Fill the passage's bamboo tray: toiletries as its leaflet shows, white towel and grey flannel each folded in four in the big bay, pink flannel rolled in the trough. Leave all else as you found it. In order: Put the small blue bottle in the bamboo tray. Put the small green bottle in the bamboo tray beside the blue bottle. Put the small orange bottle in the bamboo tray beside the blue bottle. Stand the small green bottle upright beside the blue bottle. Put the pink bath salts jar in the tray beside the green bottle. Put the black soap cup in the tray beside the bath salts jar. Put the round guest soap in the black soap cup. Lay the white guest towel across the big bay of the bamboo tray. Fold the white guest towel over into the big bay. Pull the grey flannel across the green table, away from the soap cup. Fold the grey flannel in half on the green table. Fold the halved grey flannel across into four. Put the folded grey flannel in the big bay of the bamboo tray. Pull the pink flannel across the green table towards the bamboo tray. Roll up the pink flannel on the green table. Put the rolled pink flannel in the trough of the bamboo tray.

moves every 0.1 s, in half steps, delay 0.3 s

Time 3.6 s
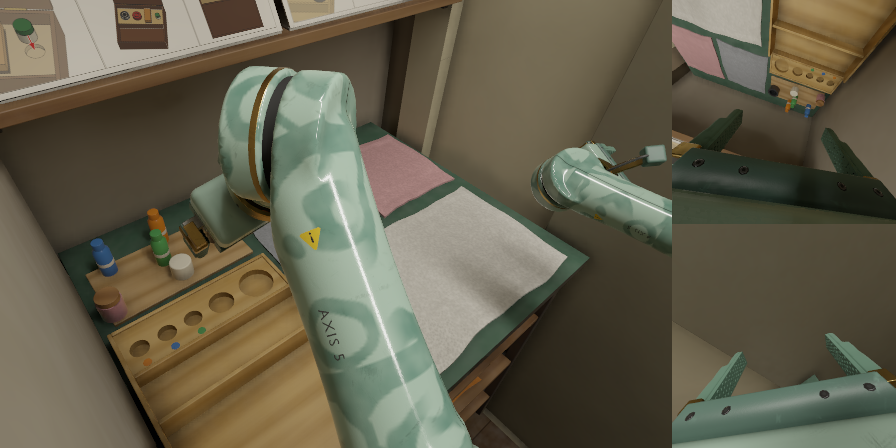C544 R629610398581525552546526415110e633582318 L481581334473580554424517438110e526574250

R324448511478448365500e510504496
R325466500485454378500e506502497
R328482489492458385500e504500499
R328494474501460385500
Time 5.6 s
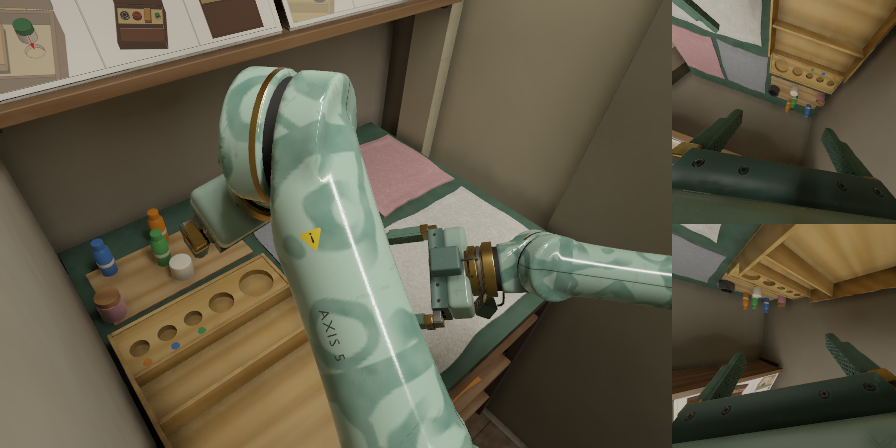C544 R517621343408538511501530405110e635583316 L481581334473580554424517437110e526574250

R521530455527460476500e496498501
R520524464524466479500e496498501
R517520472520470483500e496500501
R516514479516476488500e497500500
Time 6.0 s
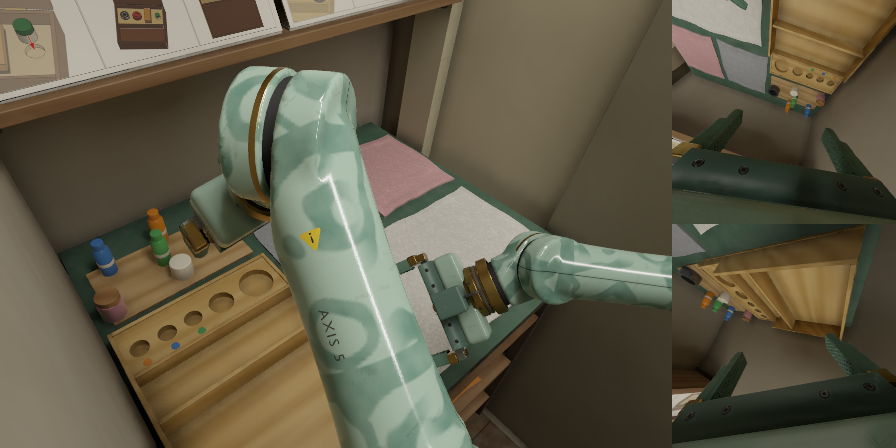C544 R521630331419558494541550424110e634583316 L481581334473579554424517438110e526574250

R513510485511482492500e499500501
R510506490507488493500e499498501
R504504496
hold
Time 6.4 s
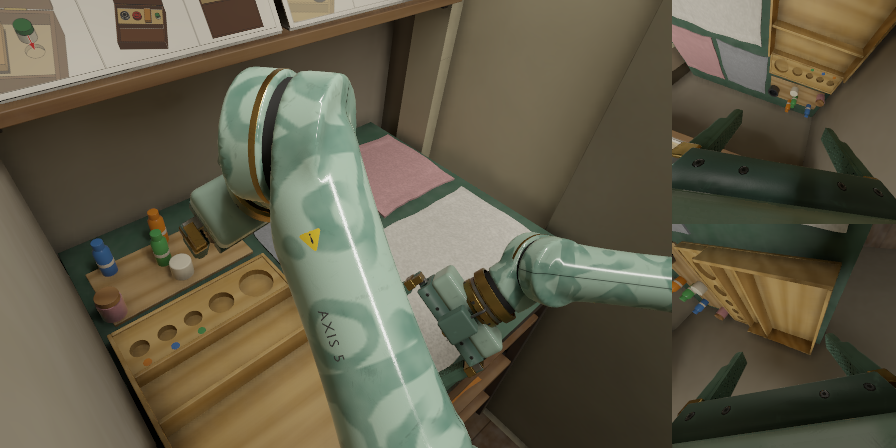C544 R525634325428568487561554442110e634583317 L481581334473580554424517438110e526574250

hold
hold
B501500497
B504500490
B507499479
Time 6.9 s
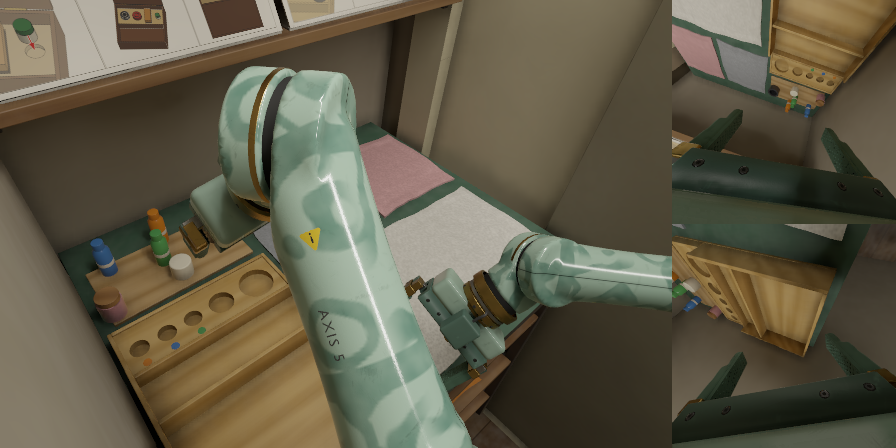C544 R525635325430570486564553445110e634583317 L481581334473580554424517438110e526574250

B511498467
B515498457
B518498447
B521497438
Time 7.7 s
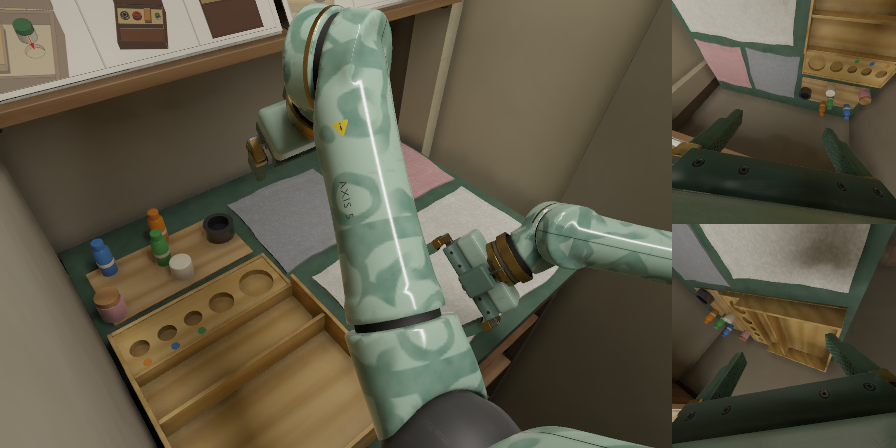C544 R537635349428570500551553433110e640583319 L496581367485579559413517455110e522574273

B528496420
B527495420
B526495424
B524496429
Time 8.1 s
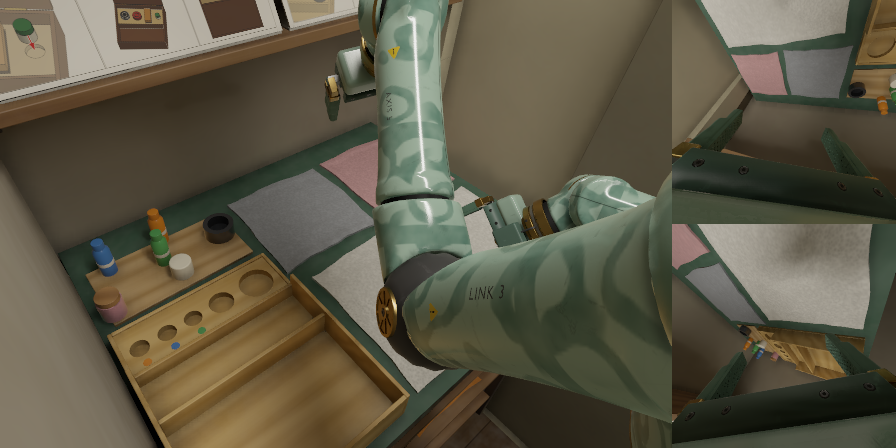C544 R556635373430570517535553423110e649583320 L520581401499580561404517476110e524574301

B522497435
B519497443
B516497453
B513498463
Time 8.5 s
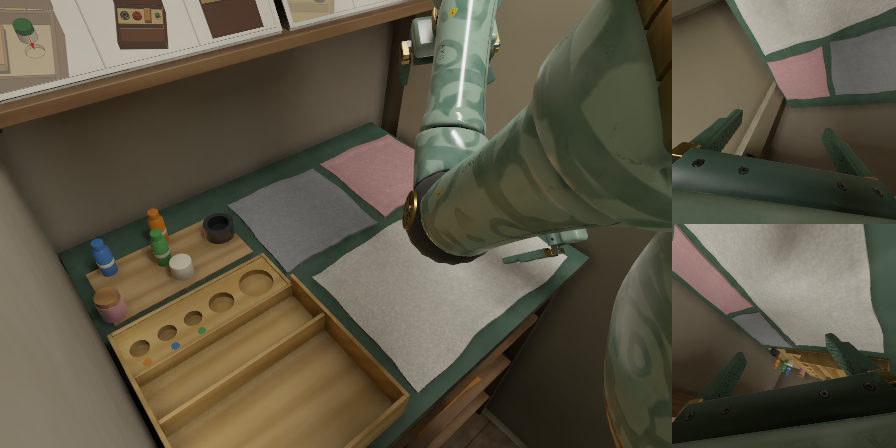C544 R579635392436570532517553417110e659583319 L550581426512580559401517497110e532574329

B510499473
B505500485
hold
hold
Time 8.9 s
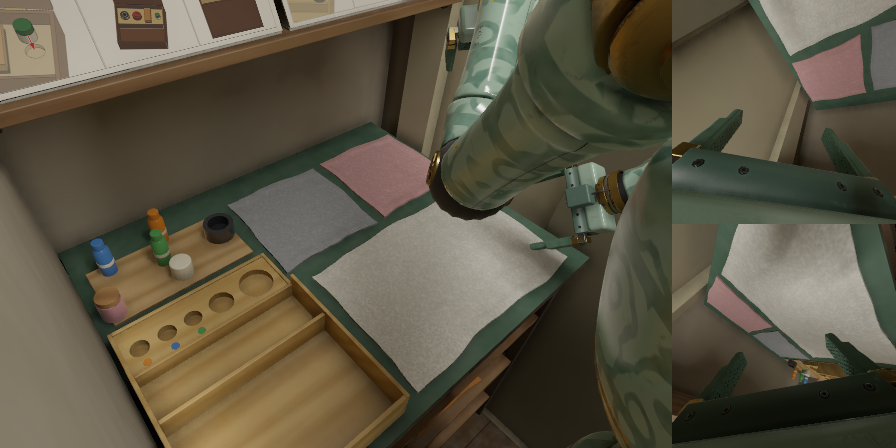C544 R594635400440570540506553416110e664583317 L570581438519580557402517510110e540574345

hold
hold
hold
L500500500
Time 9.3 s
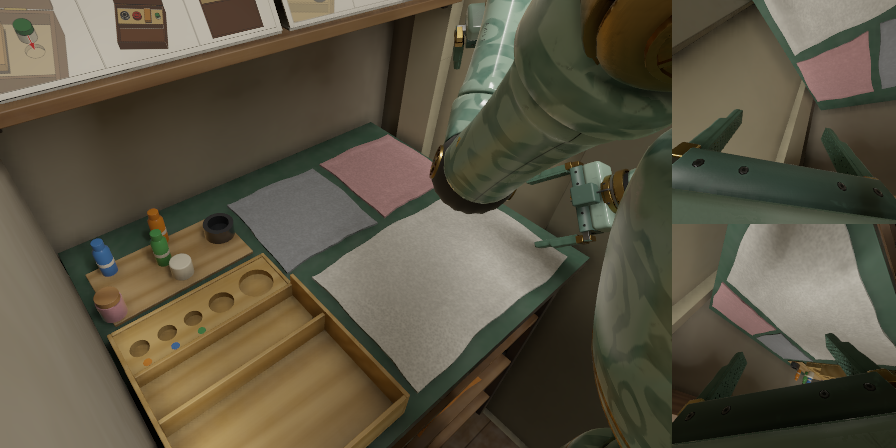C544 R596635400441570541505553416110e665583317 L572581438521579557402517512110e542574348

hold
hold
hold
L457510478490506504460
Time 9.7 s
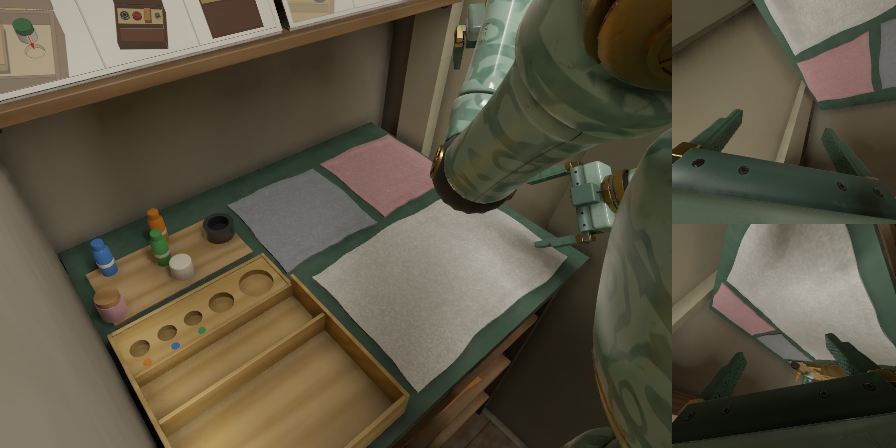C544 R596635400441570541505553416110e665583317 L572581439521580557402517512110e542574348

L410520456481514507460
L388524447479520510460
L386526449480522511500
L391530450484526512500
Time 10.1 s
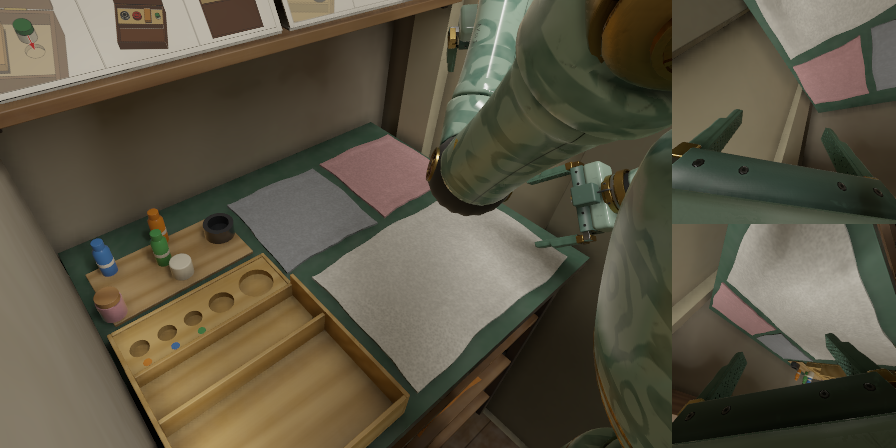C544 R596635400441570541505553416110e665583317 L567583436521582553402516514110e541575348

L390534453488530514500
L389536454494532517460
L389538457500536520478
L393542459504542521500e440500452
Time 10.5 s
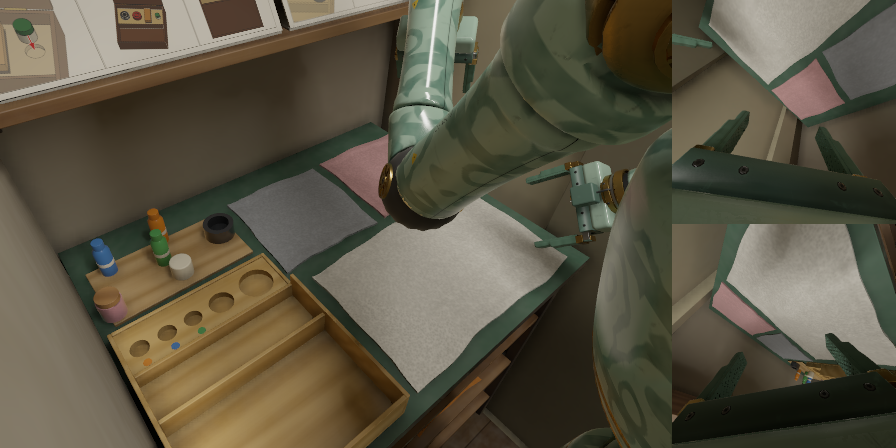C544 R596635400441570541505553416110e665583317 L543589425522589539405510530077e527576343

L393546461504546524500e450500451
L393550464508546528500
L392552468512548533500
L392556471514548537500
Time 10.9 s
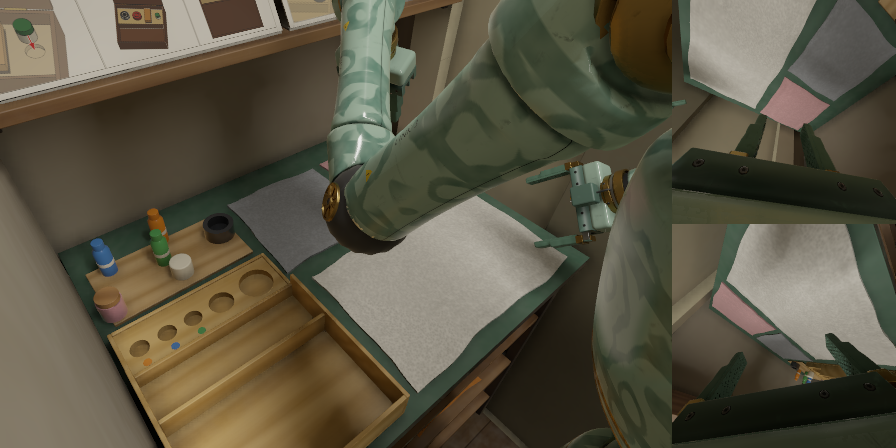C544 R596635400441570541505553416110e665583317 L520597416519592534417497555048e512576334

L393556473516546540500
L394554474515542541500e474496444
L392554474512538547500
L389554474506534550500
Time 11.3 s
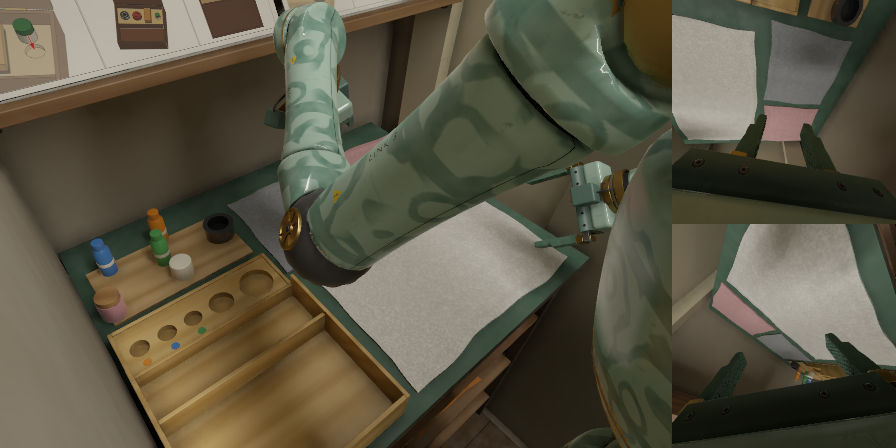C544 R596635400441570541505553416110e665583317 L497609410509593536444475579048e503575322

L387554473498532552500
L384552473491526554500
L384550473486518555500e483486500
L385548470478514555500e488488514
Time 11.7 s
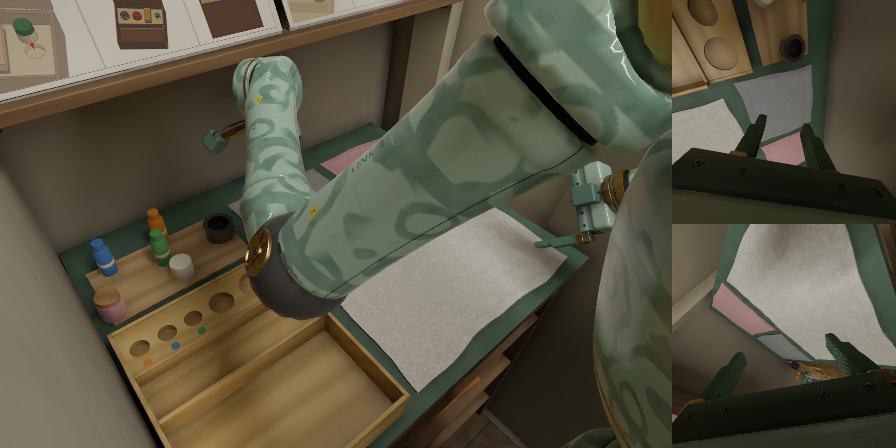C544 R596635400441570541505553416110e665583317 L474620404489590542479457588048e496573312

L393540473476510551500e491490525
L431524483484506532500
L476508493
hold
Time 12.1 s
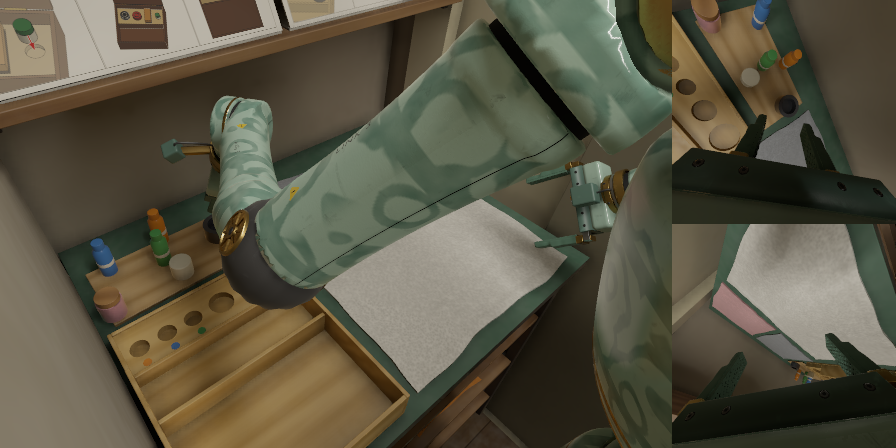C544 R596635400441570541505553416110e665583317 L450631398461586534507466594048e492569311

hold
hold
hold
L501500501
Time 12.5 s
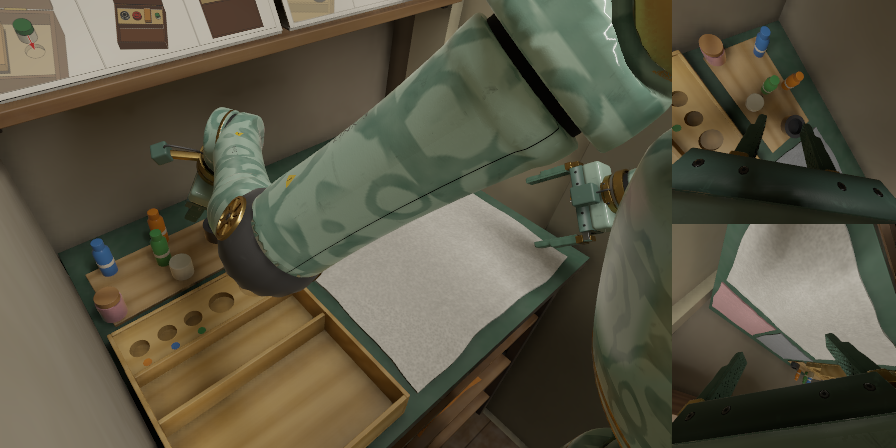C544 R596635400441570541505553416110e665583317 L444633397454583530512472595048e491568314

hold
L503500500
hold
hold
L500498500
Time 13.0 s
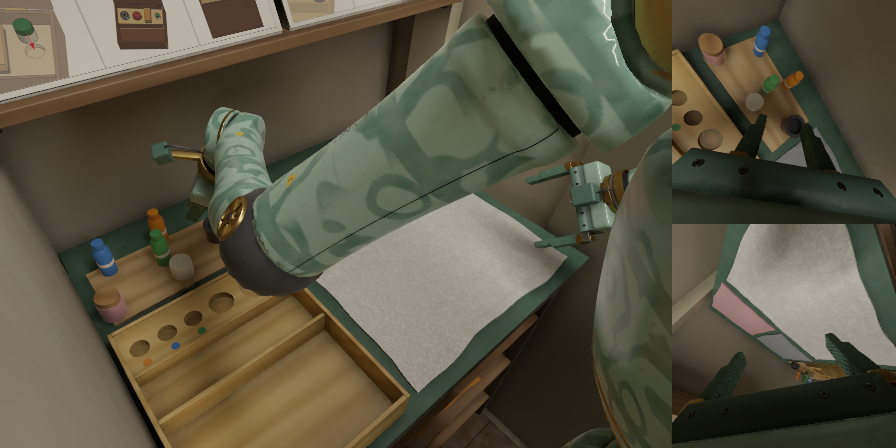C544 R596635400441570541505553416110e665583317 L444633397454583530512472595048e491568314

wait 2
R500498500e501508499 L500498500e499508499
Re503516497 Le497512497
Re504520499 Le494516494
Re504520499 Le494516494
Re504524499 Le494518494
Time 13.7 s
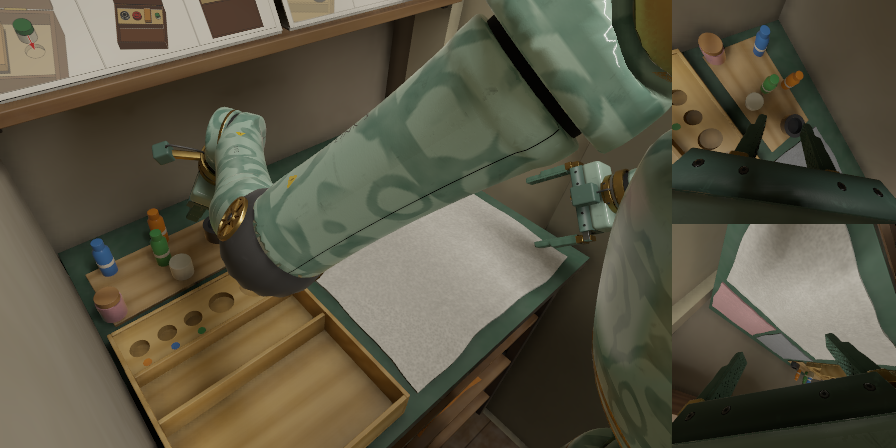C544 R596634400441570541505553416110e665583317 L444633397453583530512472595048e491569314

Re504528499 Le493522493
R501498499e504532499 L500498500e493526493
Re506534500 Le492528494
R500498500e504536501 Le492528494
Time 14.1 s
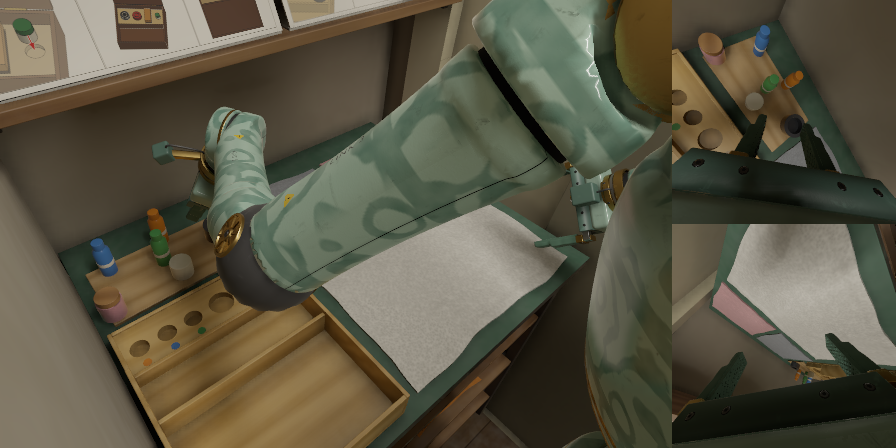C544 R596635400441570541505553416110e666588316 L444633397453583530512472595048e490573313

Re504538504 Le492530494
Re504540504 L500498500e490532496
Re503542506 Le490534496
Re503542506 Le490534496
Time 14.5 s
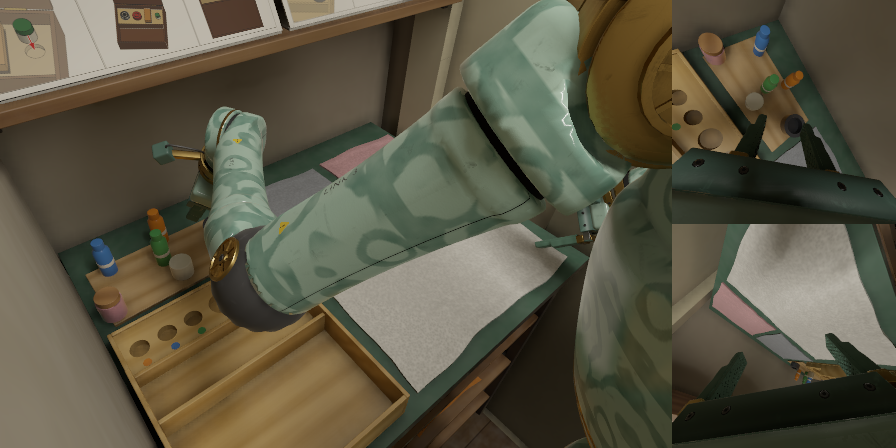C544 R596634400441570541505553416110e667595316 L444633397454583531512472595048e488578311

Re503542509 Le490534498
Re503542509 Le490534498
Re501542510 Le492534500
Re500540511 Le492532500
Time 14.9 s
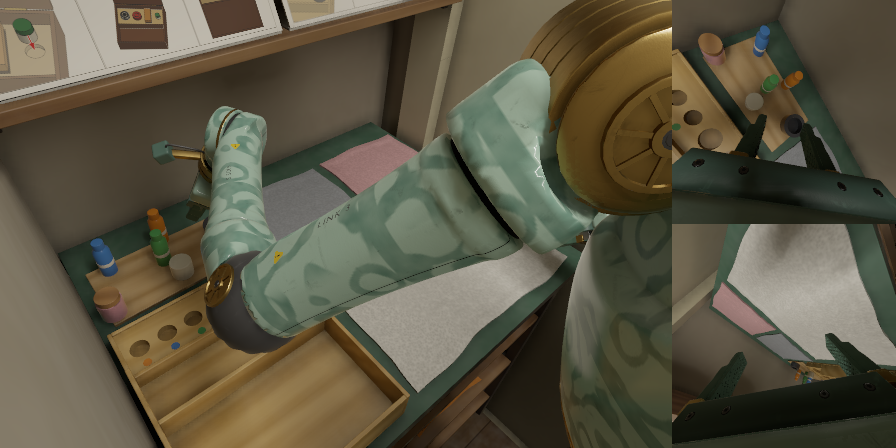C544 R596634400441570541505553416110e668604317 L444633397454583531512472595048e486585310

Re501540513 Le490532501
Re500540514 Le491532503
Re500540514 Le491532503
Re498540516 Le493532504
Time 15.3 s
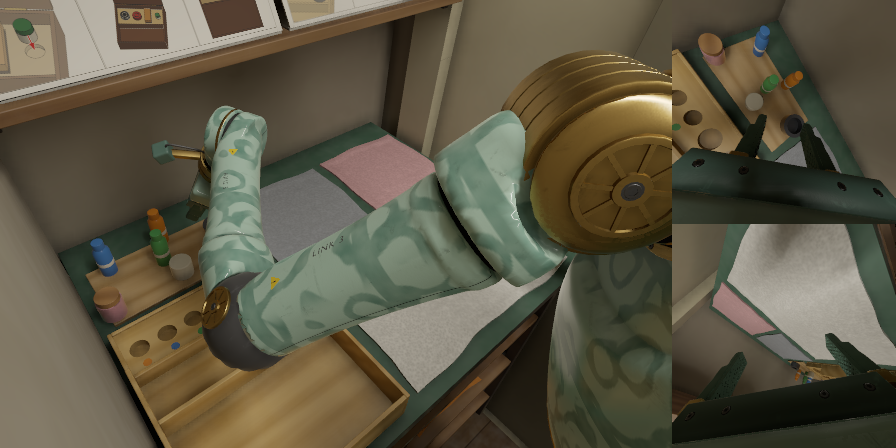C544 R596634400441570541505553416110e668613319 L444633397453583531512471595048e484592310

Re497538517 Le493532504
Re498538518 L500500500e491532506
Re497538520 Le491532506
Re497538520 Le493532507
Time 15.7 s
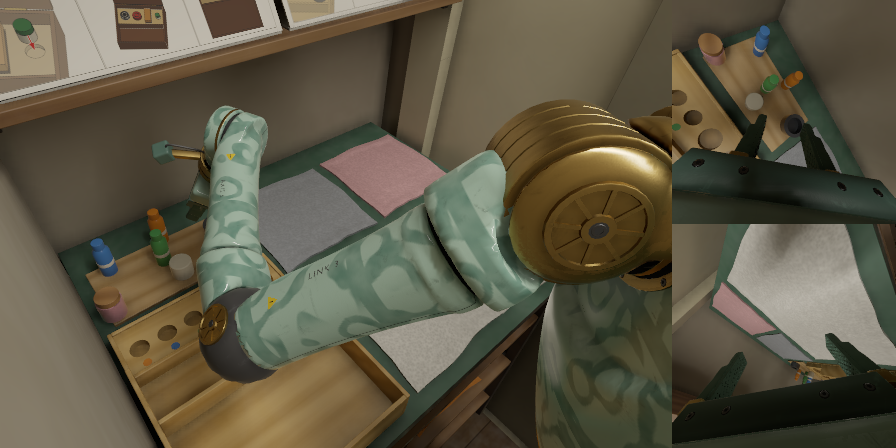C544 R596634400441570541505553416110e668621323 L444633397453583531512472595048e482599310

Re495538521 L500500500e493530507
R499500499e495532518 Le493526507
Re495526515 Le494520506
R500500500e498520513 Le496516504
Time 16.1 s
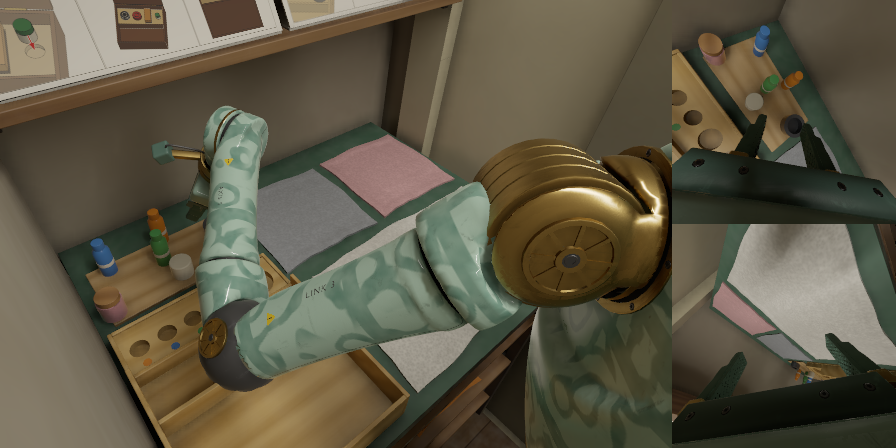C544 R596634400441570541505553416110e667629327 L444633397453583531512472595048e481606312

Re498516510 Le496514504
R500502500
Re499508504 Le499508501
L500502497
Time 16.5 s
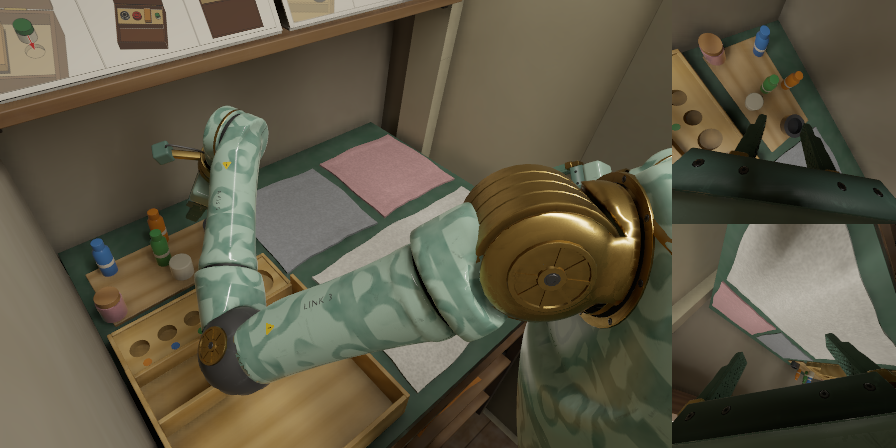C544 R596634400441570541505553416110e666635330 L444633397453583531512472595048e480611313

hold
hold
hold
L475502491511518500500
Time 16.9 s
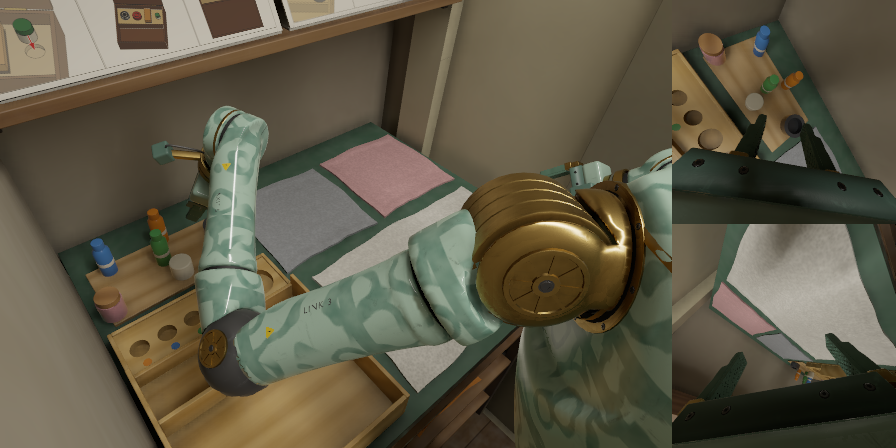C544 R596635400441570541505553416110e666637331 L444633397453583531512472595048e479612313

L447504479523536500500
L426506463525542509500
L417508458521538522500
L417516455505524537500e523520458
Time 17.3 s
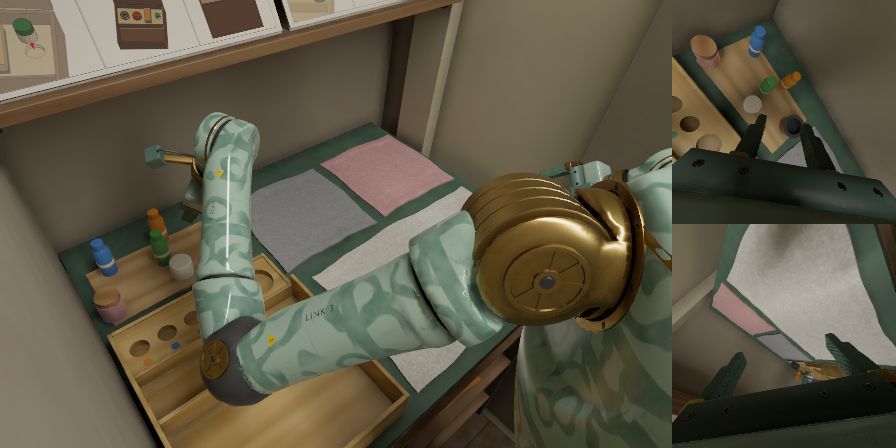C544 R596635401441570540505553416110e666637331 L441633396457582539520467592048e480613311

L417526458489510546500e519516476
L417538466478502546500e506506497
L416546479472502543500e493494513
L414550491473506535500e480484525
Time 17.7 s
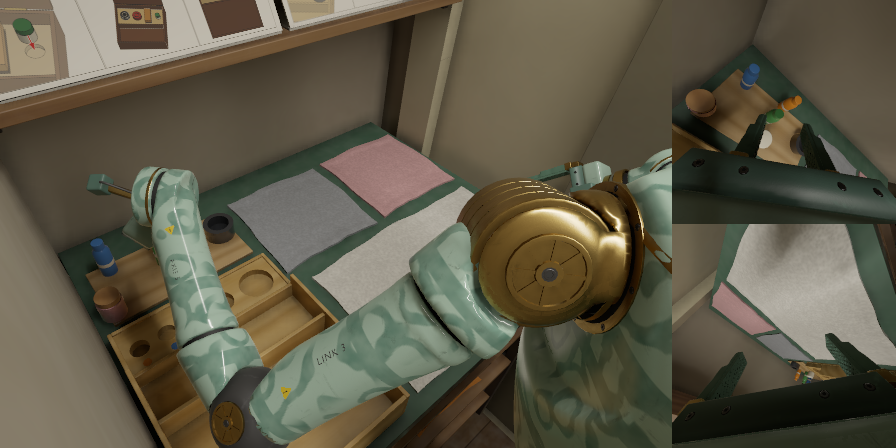C544 R596635400441570541505553416110e666637331 L426635389457571555544463582048e485617299

L418548501477510522500e471474533
L446530502487508513500e478480524
hold
hold
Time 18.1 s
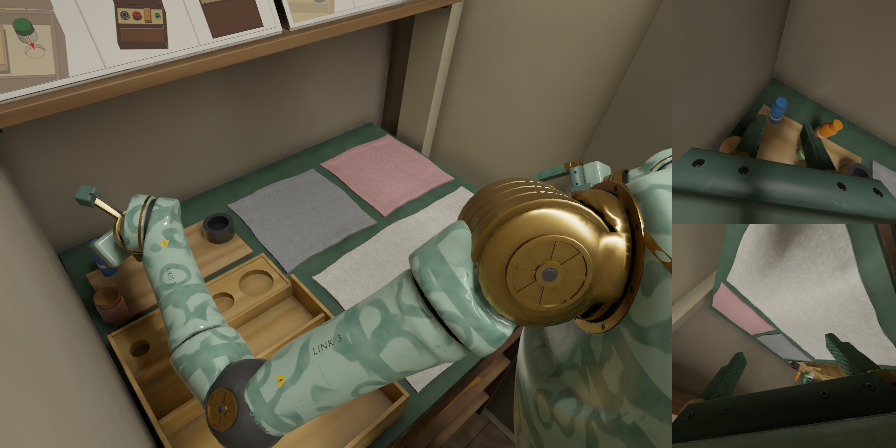C544 R596635400441570541505553416110e666637331 L406646384438565544555495584048e483616301

L501498499
hold
hold
R501500499
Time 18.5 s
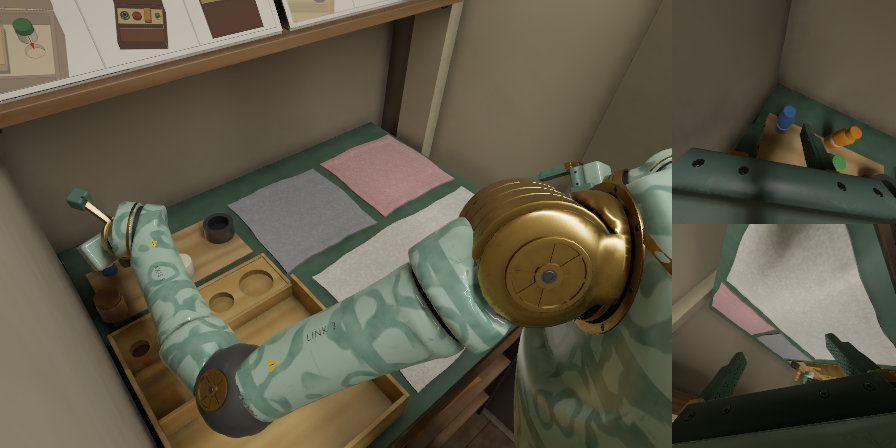C544 R596635400441570541505553416110e666637332 L402649384437564544557500582048e481614303

L499498499
hold
hold
hold
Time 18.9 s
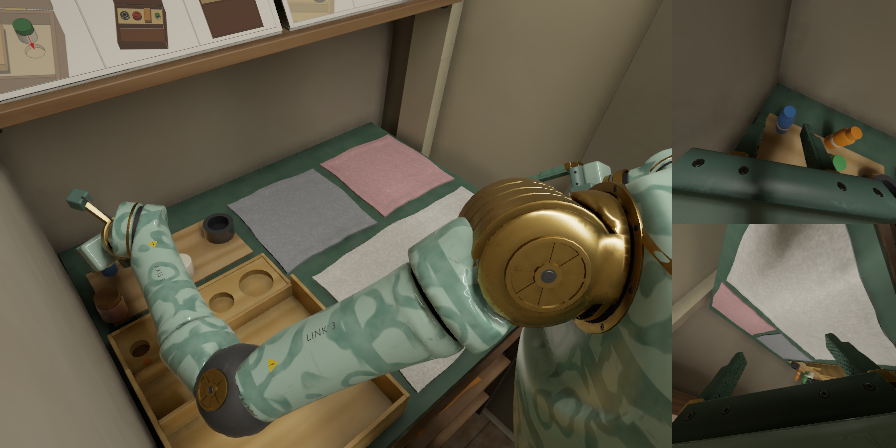C544 R596635400441570541505553416110e666637331 L402649384437564544557500582048e481614303

L493518513
L485534525497500500500
L483538528
L483532522
L480528517
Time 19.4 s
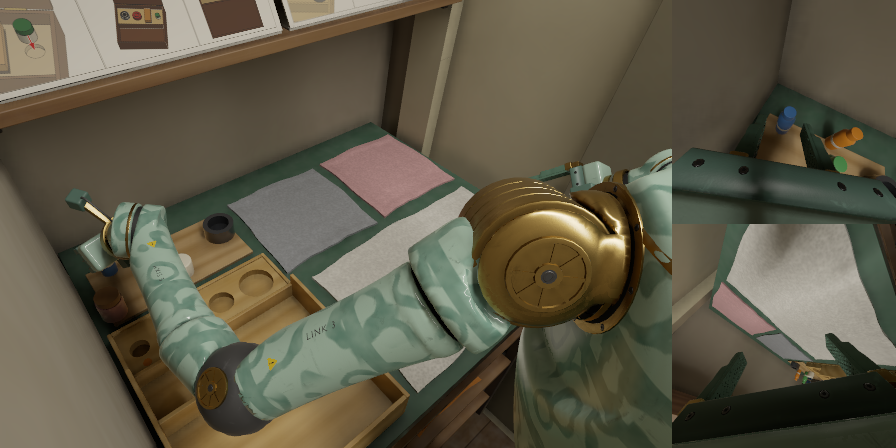C544 R596635400441570541505553416110e666637331 L401650385437564544557500582048e480613305

L481522512
L489512508
L497504503
hold
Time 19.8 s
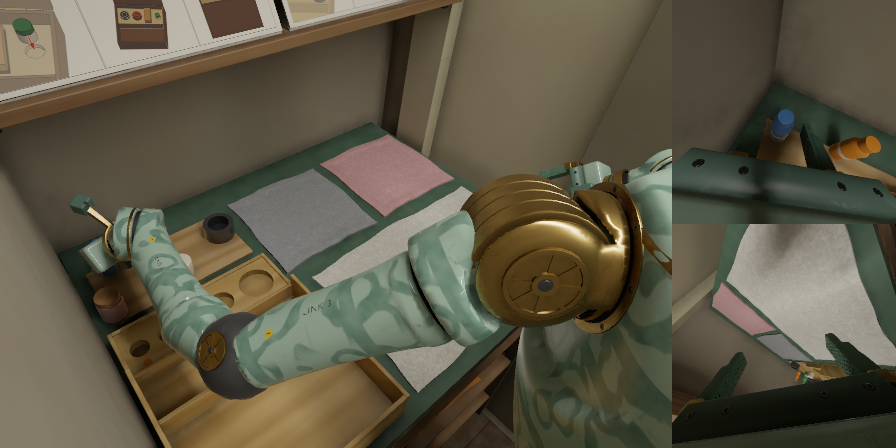C544 R596635400441570541505553416110e666637331 L397658390437565543557501582048e479612313

hold
hold
hold
L500498500500500500471
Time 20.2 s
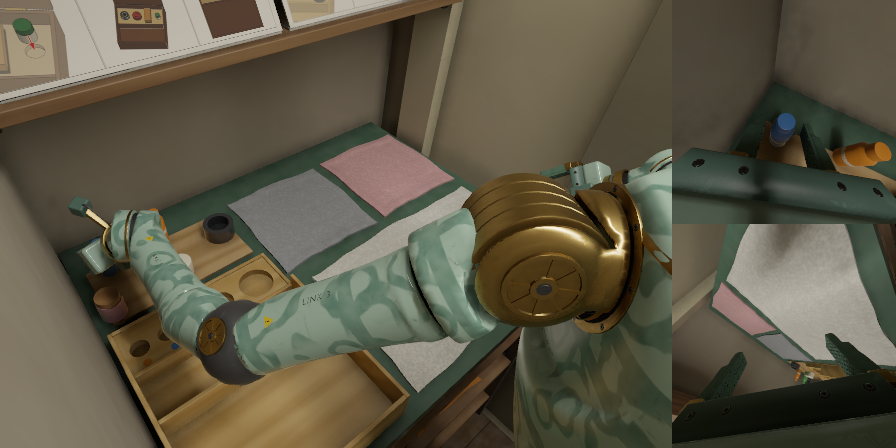C544 R596635400441570541505553416110e666637331 L395660391437565543557501582048e479611316

hold
hold
hold
L503480497
L506444494
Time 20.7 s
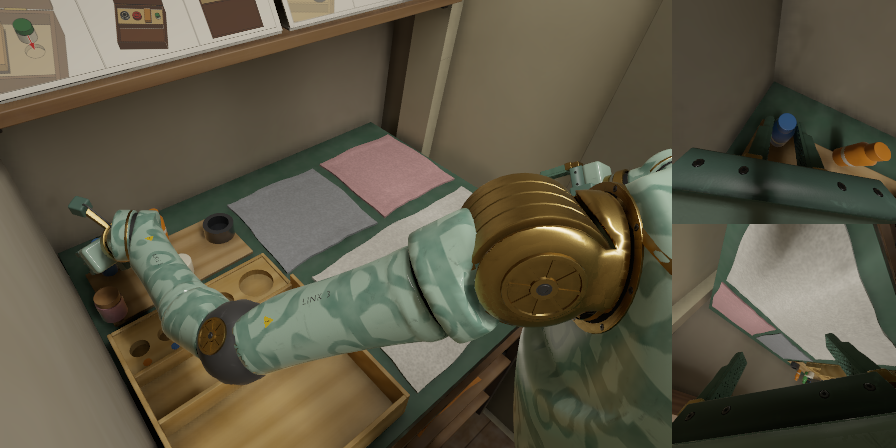C544 R596635400441570541505553416110e666637331 L395659392437565543557501582029e479611316

L519436485507488499500e508512468
L539458471520468498500e542552468
L553484454524454491500e560572476
L562496446516452476500e557562490
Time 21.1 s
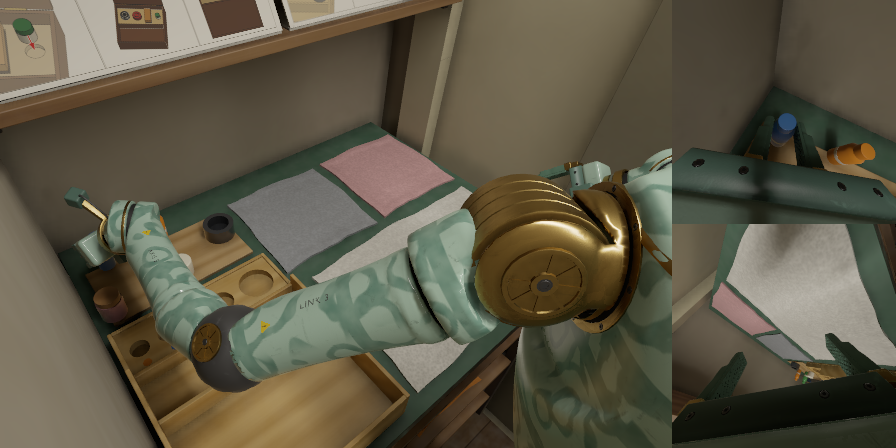C544 R596635400441570540505553416110e666637331 L396652391437564543556500583029e478610313

L562502446504460460500e537540509
L559504452488472450500
L553504457477484444500
L549502458470494443500
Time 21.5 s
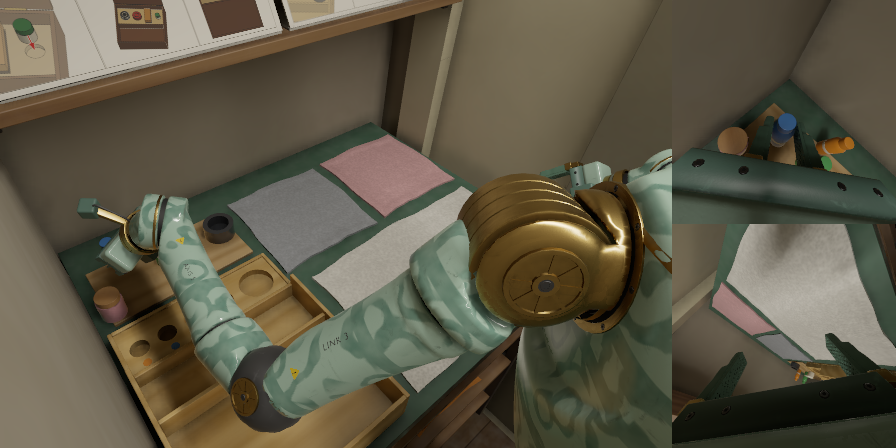C544 R596635400441570540505553416110e666637331 L408649381433568531528484595029e488622308

L555502456466500447500
L565502449461504454500
L567502446468504478500
L566504445481502512500
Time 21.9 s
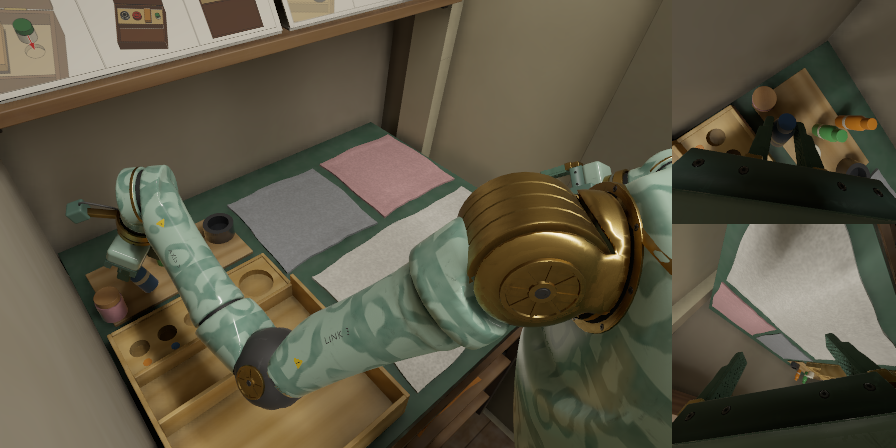C544 R596635400441570541505553416110e666637331 L419650372462592512513492599029e488622314

L562504449496498540500
L552504456509496552500
L542504465516494557500
L536504471520494558500e563510387
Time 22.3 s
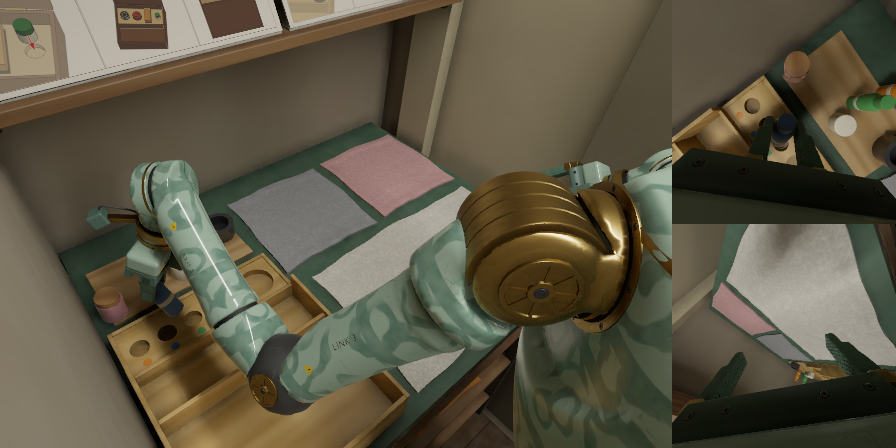C544 R596635400441570540505553415110e666637331 L432651361466594496514509599029e491626314

L527500479519498546500e550500413
L514498489511500523500
hold
hold
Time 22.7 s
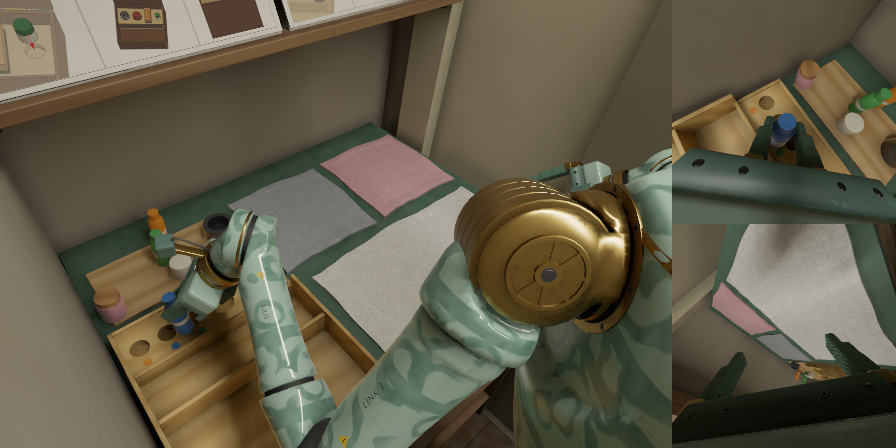C544 R596635400441570540505553416110e666637331 L441651354432573504508502600029e505632291

hold
L480510502501500518500
L462520504502502537500
L463524505502502537500
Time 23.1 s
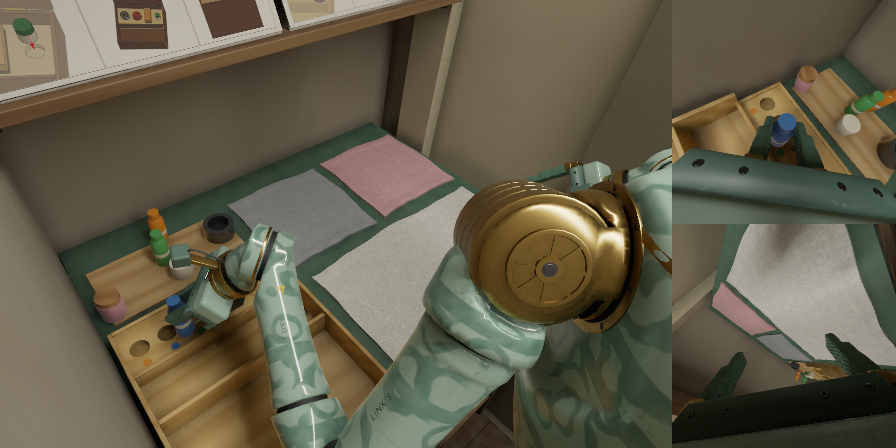C544 R596635400441570540505553416110e666637331 L442651353428569506508500600029e508631285

L474522505502502526500
L487514501501502513500
L496508501
hold
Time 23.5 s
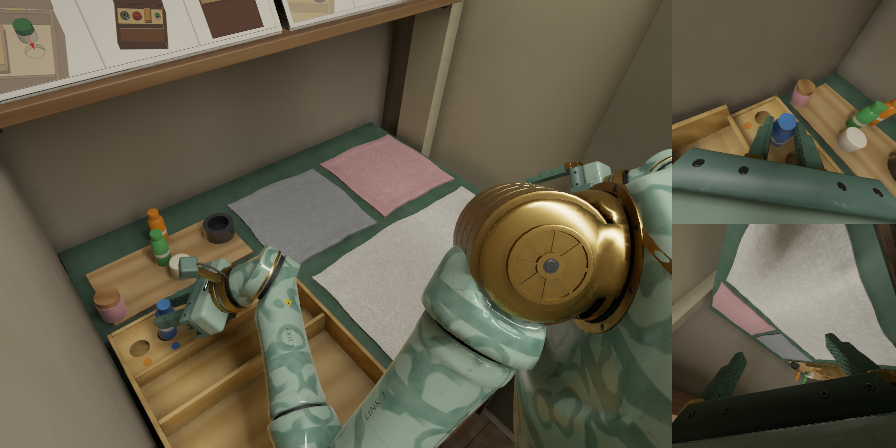C544 R596635400441570541505553416110e666637331 L435655354415552506508500600029e506629282

hold
hold
L496504501503500503500
L493508501506498503500
L499508501
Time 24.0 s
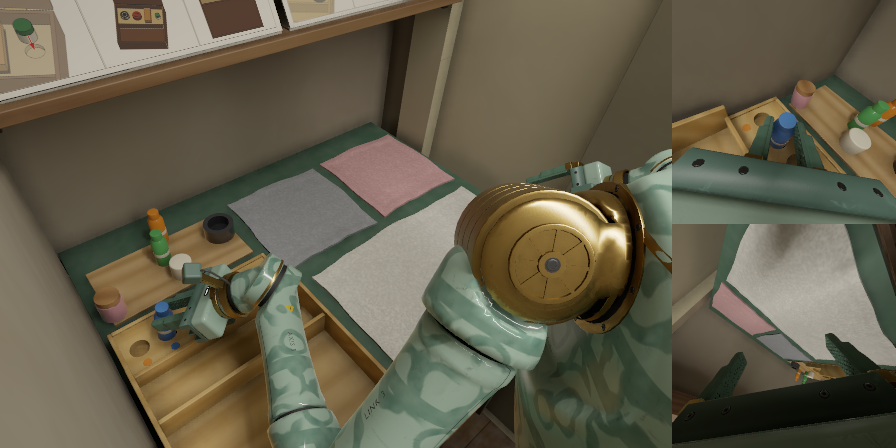C544 R596635400441570541505553416110e666637331 L435656354414550507509501600029e506628282

L501504501503500500500
L501502501500502494500
L499504501499500487500
L496506501499500482500
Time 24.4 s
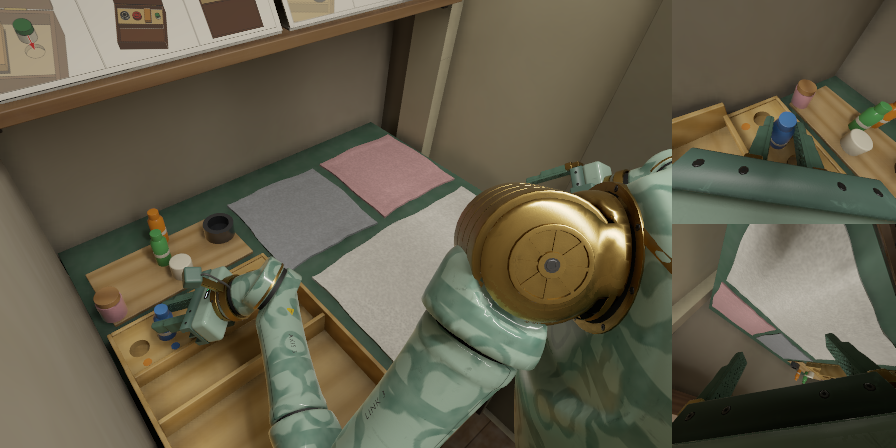C544 R596635400441570541505553416110e666637331 L435658354413549507508499600029e506629282

L494506500499500482500
L493508501500500480500
L493510501500500480500
L500500500500500500500
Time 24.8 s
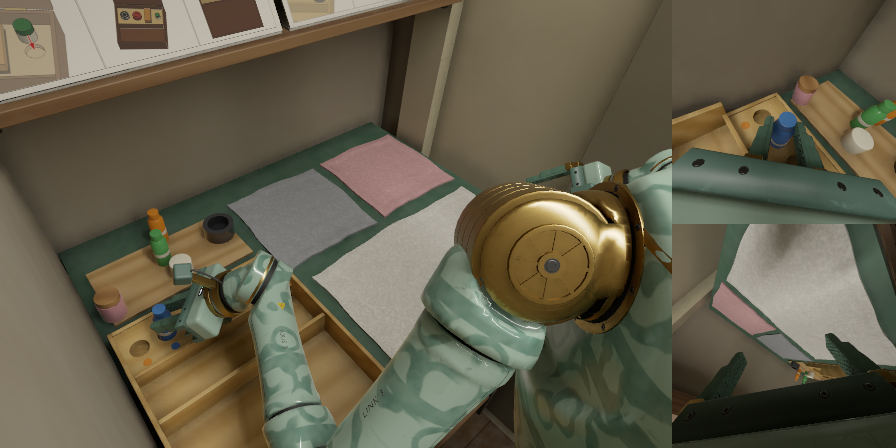C544 R596635400441570541505553416110e666637331 L434658354418557507508499600029e505628283

hold
L500500500
hold
hold
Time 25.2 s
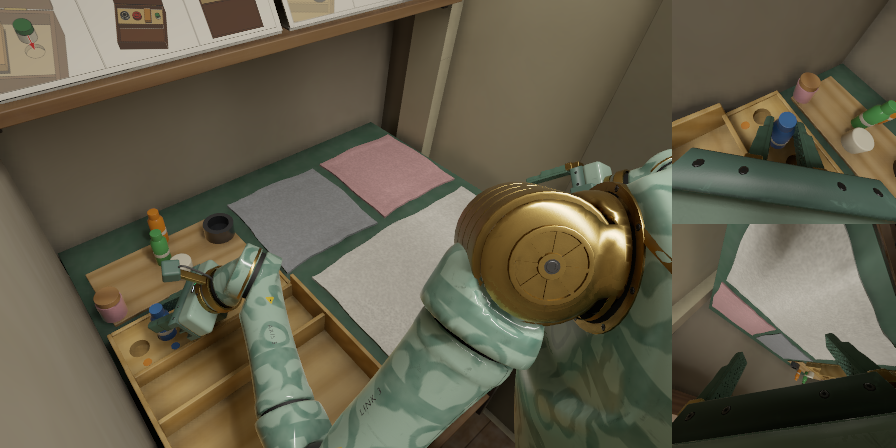C544 R596635400441570541505553416110e666637331 L433658354420560507508499600029e503628284

L499500499500500497500
L496498499497500489500
L494496500498500480500
L497496500499500484500
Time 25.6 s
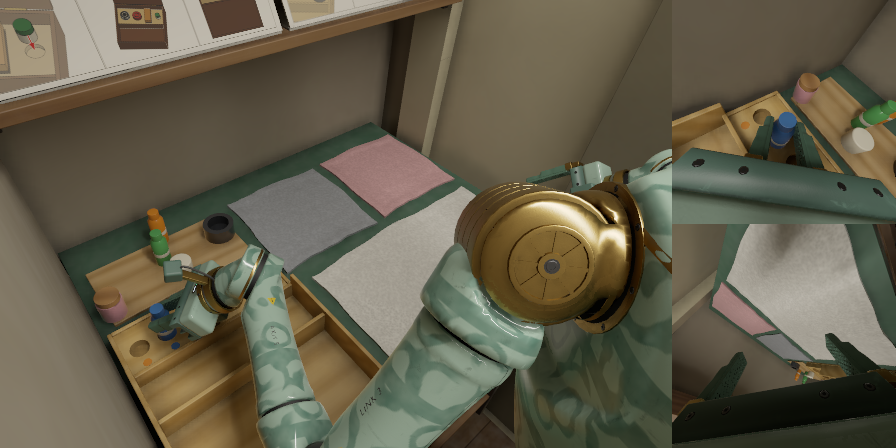C544 R596635400441570541505553416110e666637331 L433658354421561507508499600029e504628284

hold
L501498501
hold
hold
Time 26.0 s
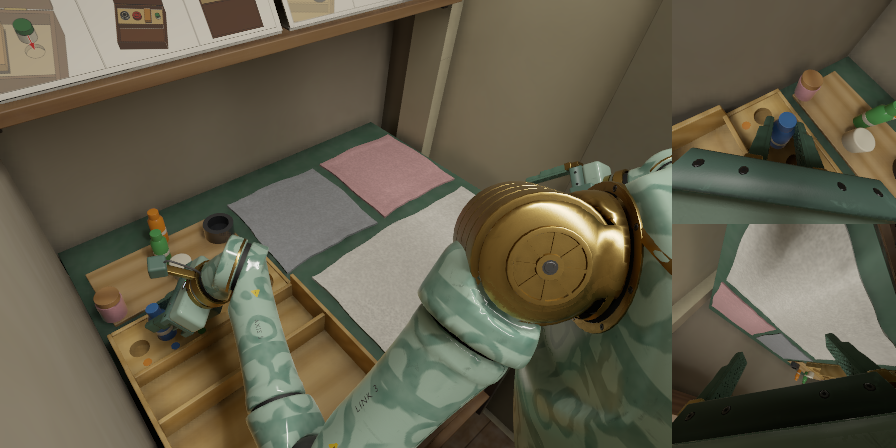C544 R596635400441570541505553416110e666637331 L432658354428569506508499600029e502628285

L501500501
L501502501
L503504500
L501504499
L501506499
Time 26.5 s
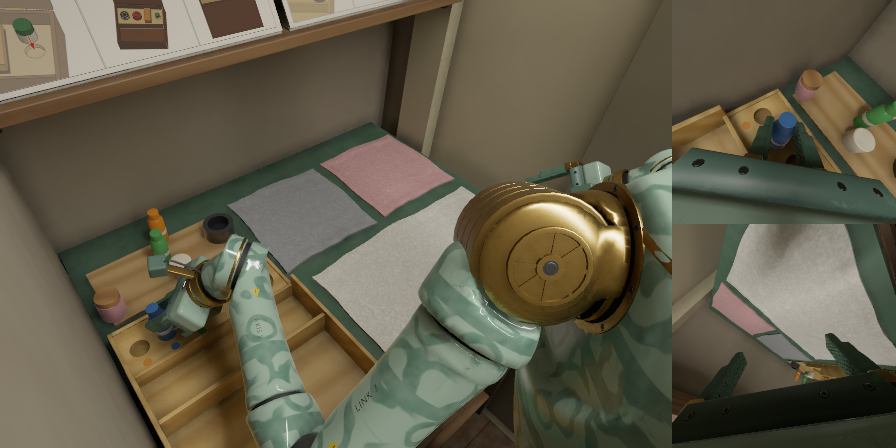C544 R596635400441570541505553416110e666637331 L432658354427568506508500600029e502628286

hold
L503504500
L500504500
hold
L504504499
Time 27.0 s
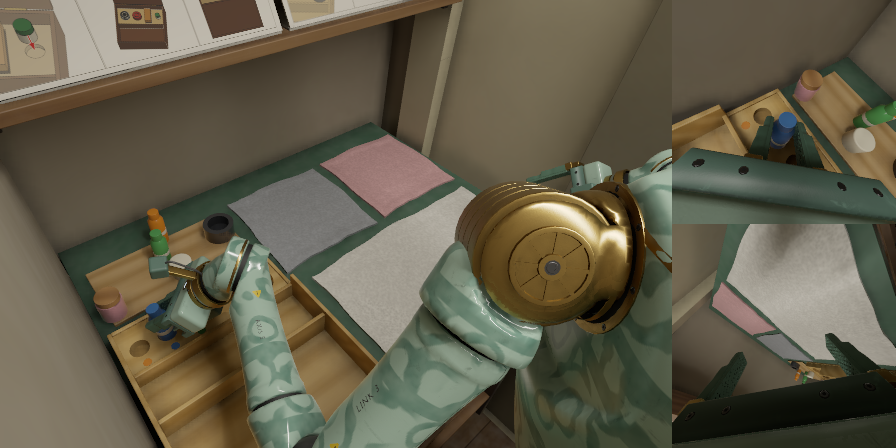C544 R596635400441570541505553416110e666637331 L432658354427568506508499600029e502628285

L503504497
L500504497
L499504499
hold
L499504501
